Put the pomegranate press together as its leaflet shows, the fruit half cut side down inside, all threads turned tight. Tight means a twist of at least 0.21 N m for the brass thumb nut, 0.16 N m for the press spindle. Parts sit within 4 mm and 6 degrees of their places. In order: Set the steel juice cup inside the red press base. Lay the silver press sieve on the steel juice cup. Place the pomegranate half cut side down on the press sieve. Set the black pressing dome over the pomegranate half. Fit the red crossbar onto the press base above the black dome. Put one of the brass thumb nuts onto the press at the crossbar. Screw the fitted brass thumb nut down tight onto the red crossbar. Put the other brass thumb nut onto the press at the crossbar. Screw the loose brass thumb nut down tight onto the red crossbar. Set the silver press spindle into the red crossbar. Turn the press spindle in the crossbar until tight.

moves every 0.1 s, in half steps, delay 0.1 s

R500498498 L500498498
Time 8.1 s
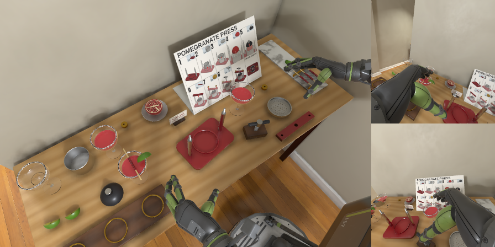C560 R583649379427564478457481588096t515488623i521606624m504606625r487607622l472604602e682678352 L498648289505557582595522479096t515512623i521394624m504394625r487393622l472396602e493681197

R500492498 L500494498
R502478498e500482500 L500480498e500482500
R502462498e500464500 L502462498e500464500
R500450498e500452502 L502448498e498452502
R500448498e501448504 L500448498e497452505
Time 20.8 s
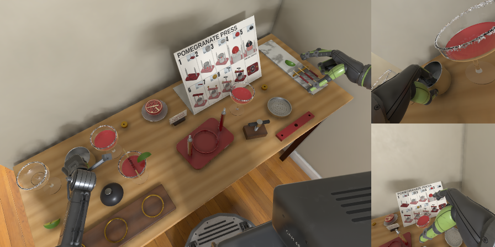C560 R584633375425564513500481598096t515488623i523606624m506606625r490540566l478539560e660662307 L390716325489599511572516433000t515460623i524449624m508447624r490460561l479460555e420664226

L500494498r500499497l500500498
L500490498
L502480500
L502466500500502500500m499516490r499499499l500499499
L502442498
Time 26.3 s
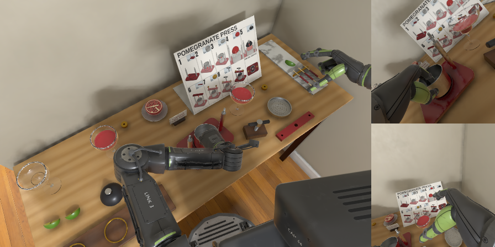C560 R584633376424564513500481598096t515488623i523606624m506606625r490540566l478539560e660662307 L515706346494599514539515409000t516460623i523448625m507448624r490457556l478458551e453645303

L497498496506502501500
L497500494510500501500
L497502492514500500500
L499502492518500499500
L499502494518500501500
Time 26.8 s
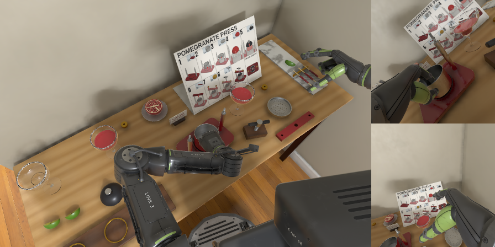C560 R584633376424564513501481598096t515488623i523606624m506606625r490540566l478539560e660662307 L515707345494597522538523410000t516460623i524448625m507448624r490457556l478458551e453646302

L499504492518500501500
L499506492516500500500
L499508494512500500500
L497508496508500501500
L497510496e506506501
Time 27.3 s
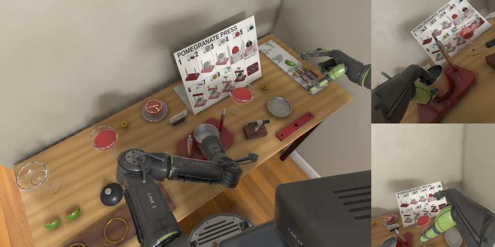C560 R584633376424564513501481598096t515488623i523606624m506606625r490540566l478539560e660662307 L515709345494593535538535414000t516460623i524448625m507448624r490457556l478458551e454650302

L499508496e505500503
L500502498t501471485
hold
hold
hold
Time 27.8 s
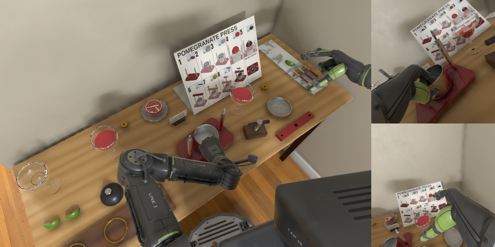C560 R584633376424564513501481598096t515488623i523606624m506606625r490540566l478539560e660662307 L515711345494593536538535415000t516460623i524448625m507448624r490457556l478458551e455651302

L500498498t500485494i498509496m498509495
Lt501500500i500500501m500501500
Lt500502500i500498500m500498500
Lt500504500i500496500m501496500
Lt500510500i501486500m501488499r500501502l500501501
Lt500525501i501479500m500476500r500500504l501503503
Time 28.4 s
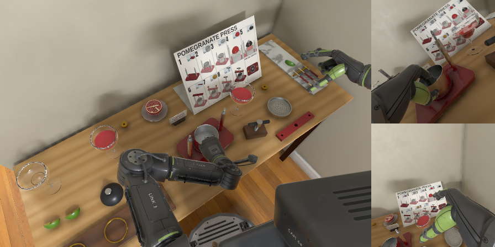C560 R584633375424564513501481598096t515488623i523606624m506606625r490540566l478539560e660662307 L515711345494593536538536415004t516464623i524444625m507444625r490457556l478458551e455651302

Lt500533501i500469500m500470501r500501503l500501504
Lt500533502i499465500m499468502r500502506l500501503
Lt499527499i499471499m499470500r500502505l500501506
Lt499516498r500501505
Lt500508498i500494498r500500502
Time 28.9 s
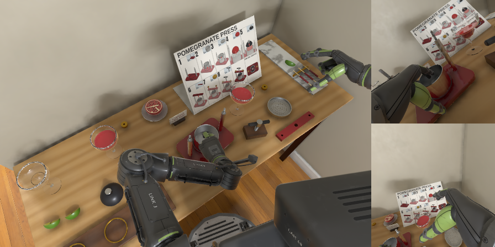C560 R584633375424564513501481598096t515488623i523606624m506606625r490540566l478539560e660662307 L515711345494593536538536415094t515507624i524398625m507399626r490460564l478461557e455651302

Lt500503499r500500502
hold
hold
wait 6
L497492496
L497482496
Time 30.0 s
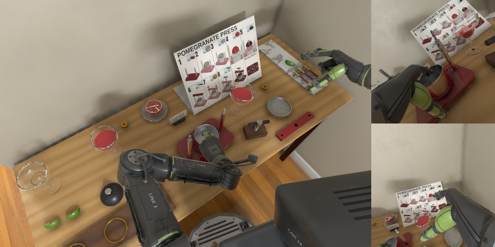C560 R584633376424564513501481598096t515488623i523606624m506606625r490540566l478539560e660662307 L515711345494593536538536415096t515512623i524394624m506393625r490460566l478461559e455651302

L500466498
L500448498500498498500
L500428498e493460505
L498410498499496496500e493448505
L496402501e488446502
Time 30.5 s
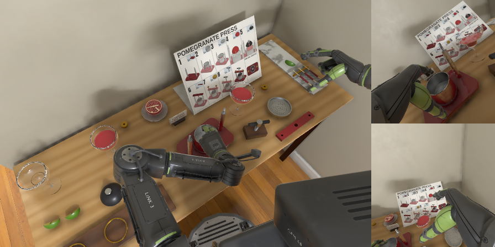C560 R584633376424564513500481598096t515488623i523606624m506606625r490540566l478539560e660662307 L515698345494593536539535415096t515512623i524394624m506393625r490460566l478461559e453646302

L490404503499496496500e490452497
L480418513501496496500e480456491
L462438528501496496500e467462480
L444464544e458478472
L430488558502498498500e453490464
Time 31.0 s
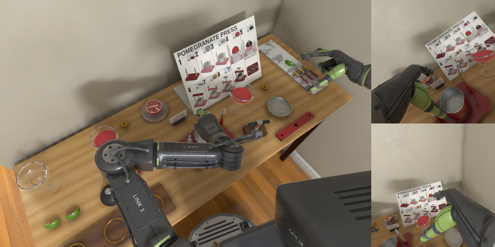C560 R585633375424564513501481598096t515488623i523606624m506606625r490540566l478539560e660662307 L509677350496593536544534417096t515512623i524394624m506393625r490460566l478461559e447633300

L420502564502496498500e454500464
L417506566501496496500e458502463
L417510566499496496500e467504470
L418518564498496498500e479506479
L420528564494496499500e488510488
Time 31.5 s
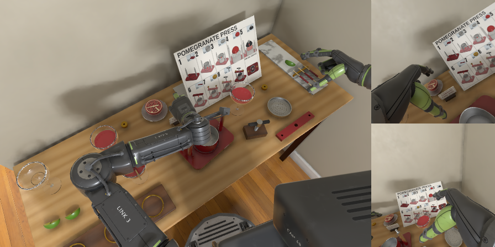C560 R584633375424564513501481598096t515488623i523606624m506606625r490540566l478539560e660662307 L488678368497594535547532418096t515512623i524394624m506393625r490460566l478461559e436632291

L424538563490494499500e500512500
L426546561488492500500
L430554560484492500500
L430556560484494500500
L432556558484494500500
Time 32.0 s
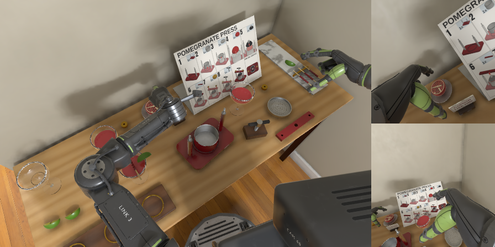C560 R584633376424564513501481598096t515488623i523606624m506606625r490540566l478539560e660662307 L467691386496597523552521417096t515512623i524394624m506393625r490460566l478461559e436636291

L435552554484492502500e546518536
L444546548486492502500e554518541
L457534538490496501500
L471526524494498501500
L483514510498498500500
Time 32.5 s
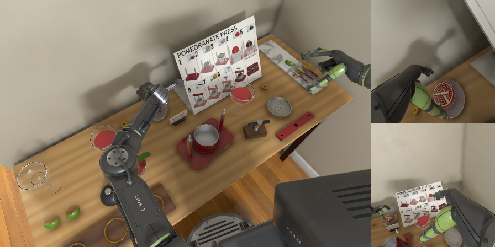C560 R584633376425564513501481598096t515488623i523606624m506606625r490540566l478539560e660662307 L452703399495599510556511418096t515512623i524394624m506393625r490460566l478461559e447641300

L494504501
hold
L502498498500500500500
hold
hold
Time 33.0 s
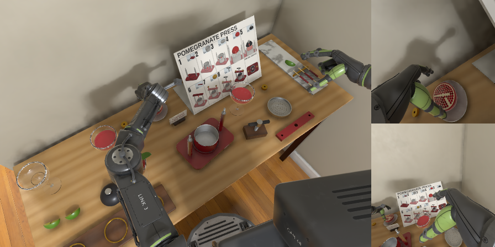C560 R584633375424564513500481598096t515488623i523606624m506606625r490540566l478539560e660662307 L451704400494599509557510418096t515512623i524394624m506393625r490460566l478461559e450642301

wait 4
R497498496
R493496497499500504500
R483492496493500511500
R475490493490498518500e501494504
R467488493487498524500e503492504
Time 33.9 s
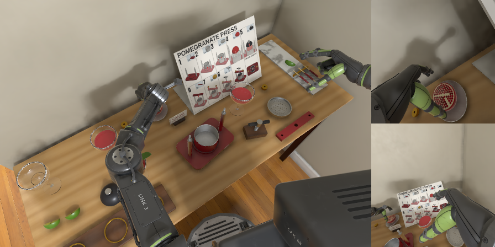C560 R583633375422562511501483599096t515488623i523606624m506606625r490540566l478539560e660662307 L451705400494599509557510419096t515512623i524394624m506393625r490460566l478461559e450642301

R460484491482498531500e501492506
R454482490475496536500e497494510
R450480489469496541500e497490510
R450476489464498546500e501490508
R450474489459498550500e499490510
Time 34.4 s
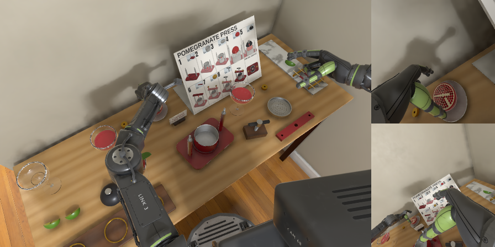C560 R571628373407537499500504600096t515488623i523606624m506606625r490540566l478539560e660659309 L451704400494599509557510419096t515512623i524394624m506393625r490460566l478461559e450642301

R450474491451496555500e499490510
R454474492443496557500e499488510
R459476496437496557500e499486510
R466478503432498560500e501486508
R473482510426498561500e497488510
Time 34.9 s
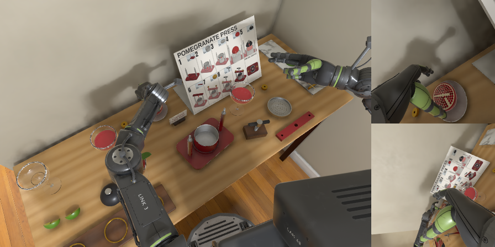C560 R559620372402483491484548586096t515488623i523606624m506606625r490540566l478539560e660656312 L451704400494599509557510419096t515512623i524394624m506393625r490460566l478461559e450642301

R480488515422498560500e497488510
R487496520418498560500e499486508
R493502525416500560500e499486508
R498510531415502558500e499486508
R505520534415502558500e501486506
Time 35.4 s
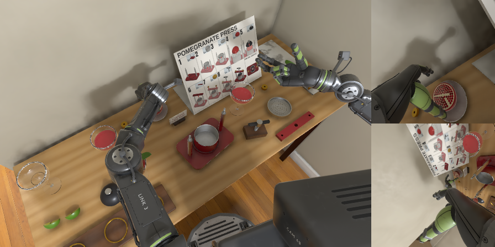C560 R556617379427436524445576535096t515488623i523606624m506606625r490540566l478539560e660651314 L451705400494599509557510419096t515512623i524394624m506393625r490460566l478461559e450643301

R511528537417502558500
R518536538419504558500
R521540537423506555500
R525544535429508555500e502488502
R527546531435510552500e502486502
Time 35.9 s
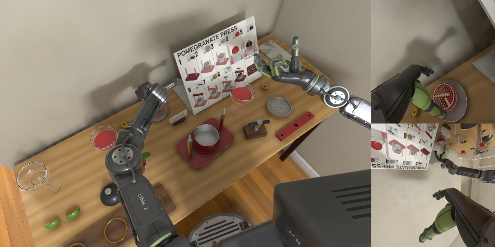C560 R561626392465445576410542489096t515488623i523606624m506606625r490540566l478539560e661648314 L451705400494599509557510419096t515512623i524394624m506393625r490460566l478461559e450643301

R528546526440510549500e504488499
R529546522446512546500e502492500
R529544518454512543500e502494500
R526540514461512538500e502494500
R524534511468512533500e502496500
